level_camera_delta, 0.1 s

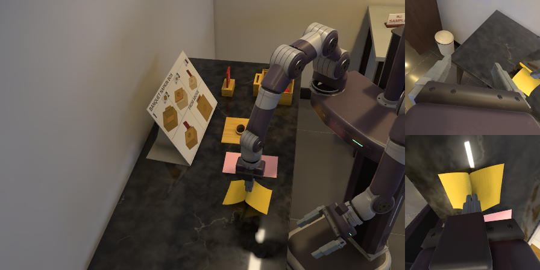R 112 1164 1000, -2 100 -1, -96 -1 28, 2. L 257 1053 703, -81 55 -17, -24 -6 97, 94. Base. Camera 1226, -3 67 74, 100 5 0

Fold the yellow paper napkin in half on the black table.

R521464494500500499498 L500500500 B500500500
